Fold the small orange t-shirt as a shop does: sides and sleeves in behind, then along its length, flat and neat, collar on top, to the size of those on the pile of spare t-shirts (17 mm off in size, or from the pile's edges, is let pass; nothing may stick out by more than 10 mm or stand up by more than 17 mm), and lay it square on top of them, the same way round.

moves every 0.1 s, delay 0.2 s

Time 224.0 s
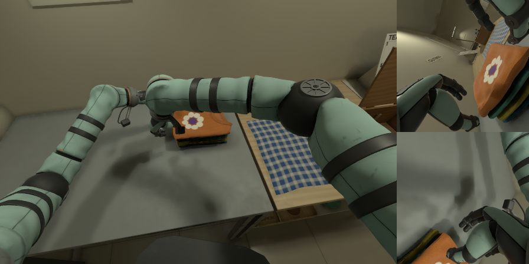C552 R477614343538585537409541498044t512511604i518568605m503568605e547550302 L465616376529585545412542478044t513489605i518432605m503432605e408602286 E508546

R519489496497511507500 L494490494496496506500
R520490496497512507500t500498500m500501500 L494492494496496506500i500499500m500499500
R520491497496512507500m500501500 L495493494496496506500t500501500
R520493497496511507500i500501500 L496493494496496506500i500499500m500499500
R520495498498511506500m500501500 L497494494495495504500
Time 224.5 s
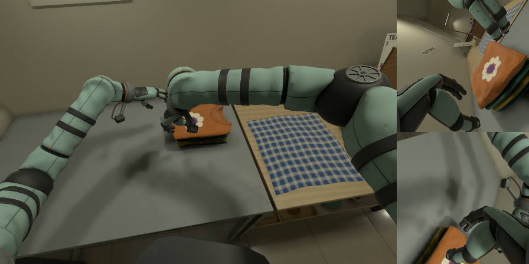C552 R487609341532592523406529516047t512509604i518569605m503569605e561546303 L461612373515590540410529468047t513491605i518431605m503431605e402597287 E508546

R519496498499512506500 L497495495495494502500t500501500i500499500m500499500
R520496498498513506500 L497496495495494502500
R521496499498513506500m500501500 L497496495495494502500
R521496499499513506500 L497496495495494502500
R522497499499512506500t500499500i500501500 L498496495495494502500t500501500i500499500m500499500
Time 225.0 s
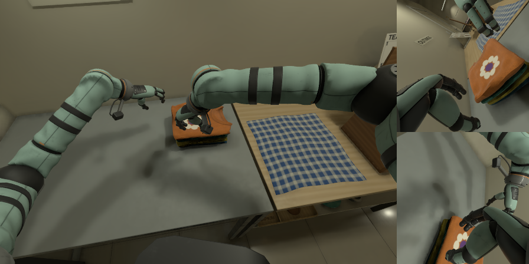C552 R497608340525596513409519537049t512509604i518570605m503570605e575545302 L458610371506594532413521456049t512491605i518430605m503430605e399593288 E508546

R523497499499512506500 L498496495495494502500
R524496499499513506500m500501500 L498496495495494502500
R524497499498513506500 L498496495494494501500
R524497499498512506500i500501500 L498497496494494502500m500499500
R525497499499512505500 L498497496495494502500
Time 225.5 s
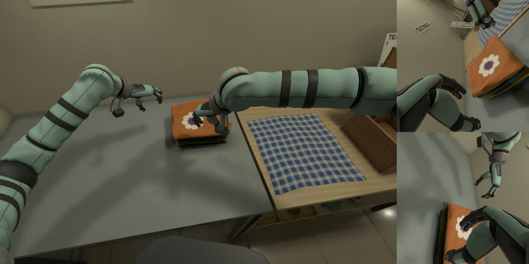C552 R509607340516599506419509558050t512508604i518571605m503571605e588545297 L456609368500597523418513444050t512492605i518429605m503429605e397590289 E508546

R527498500499513505500t501499500 L499497495495494502500t500501500i500499500
R527498500499513506500 L499497495495494502500
R527498500499512506500m500501500 L499497496495494502500
R528498500499512506500t500499500e521499486 L500497496495494502500
R527498501499512506500 L500498497495495501500
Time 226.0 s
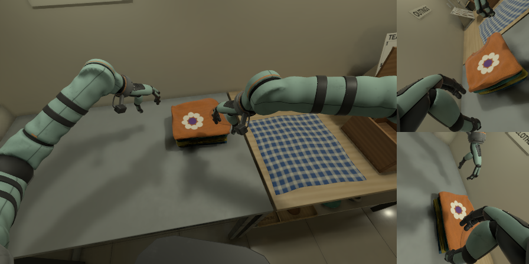C552 R523606340506600502435502576052t513507604i518571605m503571605e601546291 L455609366494599513425504434051t512493605i518429605m503428605e396586291 E508546

R517499500499507503500 L500498498497497501500
hold
R500498499500500500500
R499498499
hold
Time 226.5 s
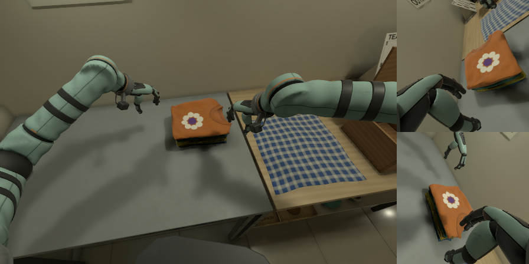C552 R530606341500600500443500582052t513507604i518571605m503572605e607545287 L455609365492599508428500430052t512493605i518428605m503428605e396585292 E508546

hold
Rt504502501i500503500
Rt524514500i501516497m500510501
Rt543535489i502532490m500524501
Rt543554474i504540481m500542492
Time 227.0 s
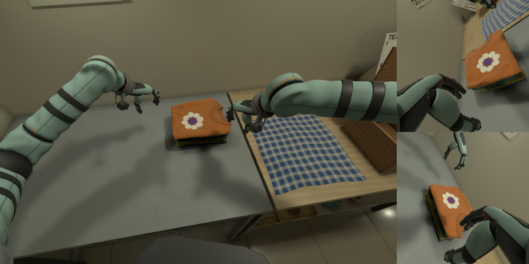C552 R530606341500600500443500582053t519509605i518576605m503574606e607545287 L455609365492599508428500430052t512493605i518428605m503428605e396585292 E508546

Rt520563462i503533480m500542484
Rt494553465m500532481
Rt486532478i501509491
Rt490512492m500508492
Rt492504499
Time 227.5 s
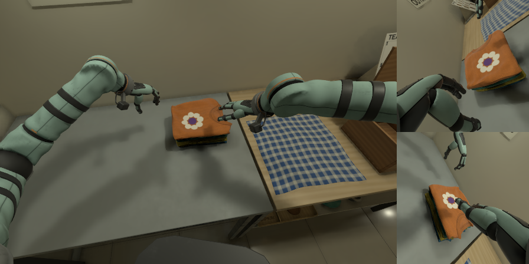C552 R530606341500600500443500582027t554583564i522619583m503625589e607545287 L455609365492599508428500430052t512493605i518428605m503428605e397585292 E508546

R499499501t495502500
R498500505501501501500
R496502509503502502500
R494503514505503502500
R493506518506504503500
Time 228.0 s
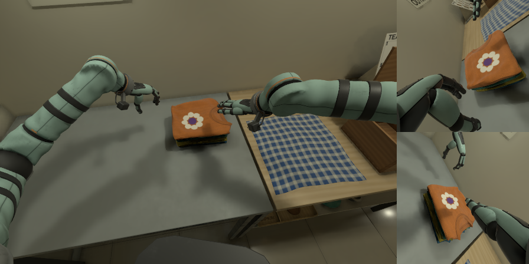C552 R529607344499600502444498583025t547587563i522621581m503629586e605547288 L455609365492599508428500430052t512493605i518428605m503428605e397585292 E508546

R492508522507505504500
R491510523507505504500
R491512522508505504500
R492513521508505504500
R493514520508505504500
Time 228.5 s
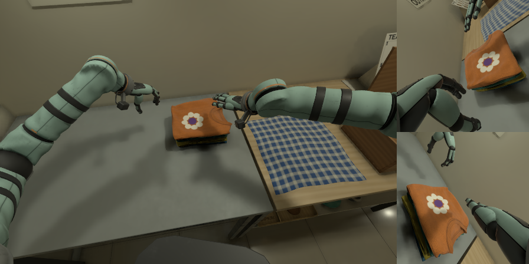C552 R524612356493599514452485587025t546587563i522621581m503629586e600556291 L455609365492599508428500430052t512493605i518428605m503428605e397585292 E508546

R493514519508505504500
R493515519508505504500
R493516518509505504500
R494518516509505504500
R494519515508504503500
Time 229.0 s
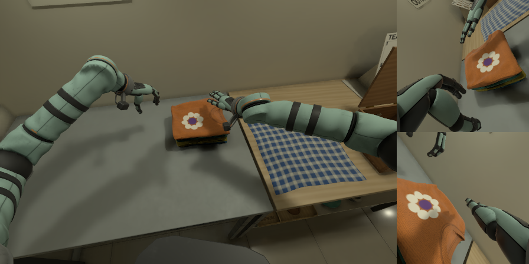C552 R519621368488595528462470587025t546587563i522621581m503629586e592571292 L455609365492599508428500430052t512493605i518428605m503428605e397585292 E508546

R495520514508503503500
R496519511507503502500
R497517507506503502500e485519496
R498513505e488513497
R499508503503501501500e491511497
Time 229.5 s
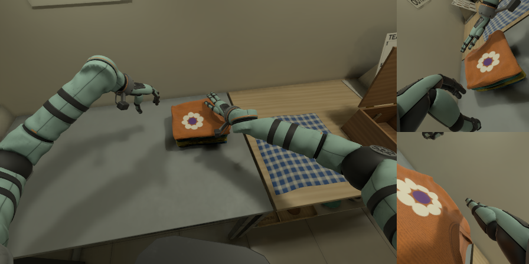C552 R516632376485590540469457585025t546587563i522621581m503629586e584584290 L455609365492599508428500430052t512493605i518428605m503428605e397585292 E508546

R500503501
hold
R500499499
hold
hold
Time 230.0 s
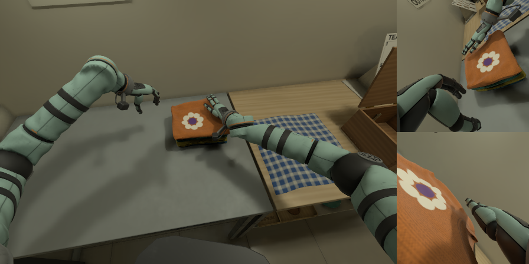C552 R516635377485589542470455584025t546587563i522621581m503629586e582587289 L455609365492599508428500430052t512493605i518428605m503428605e397585292 E508546

R501499499
R501502499
R501503499
R501503499
R501503498501500500500
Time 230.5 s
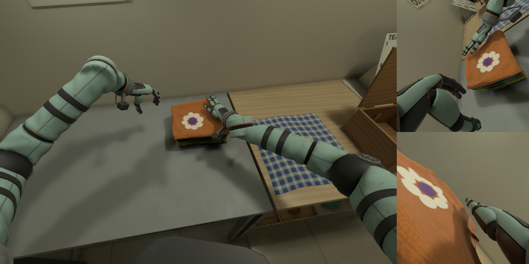C552 R516636377485589542470455584025t546587563i522621581m503629586e581588289 L455609365492599508428500430052t512493605i518428605m503428605e397585292 E508546

R501504498
R501504499
R501504499
R500503499
R500503499
